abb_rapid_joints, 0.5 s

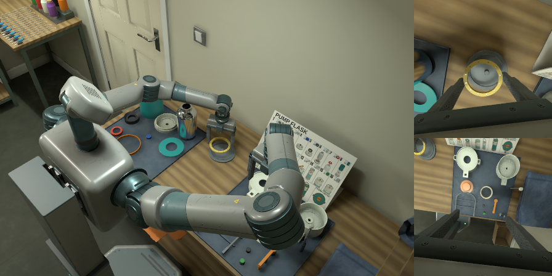R joints -12 124 15 123 119 -72 37, 436 -418 388, 0 0 -100, 0 -100 0, 128. L joints 76 9 -93 63 81 -80 81, 697 15 68, -2 -1 -100, 44 -90 -1, 105. Torso joints 784. Base. Camera -221 -744 1393, 50 46 -73, 69 -72 1
T_ROB_R: MoveAbsJ [-12.1,124.4,14.8,123.3,118.9,-72.5,36.9], vmax, fine, tool0;
T_ROB_R: g_MoveTo 128.0;
T_ROB_L: MoveAbsJ [76.3,8.8,-92.8,63.2,81.1,-79.9,81.4], vmax, fine, tool0;
T_ROB_L: g_MoveTo 105.1;
Set_torso [783.5];
Set_base [0.0,0.0,0.0];

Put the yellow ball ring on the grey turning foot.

T_ROB_R: MoveAbsJ [-12.1,124.4,14.8,123.2,119.0,-72.5,36.9], vmax, fine, tool0;
T_ROB_L: MoveAbsJ [75.6,5.7,-92.5,56.4,80.2,-78.6,78.5], vmax, fine, tool0;
T_ROB_L: g_MoveTo 99.2;
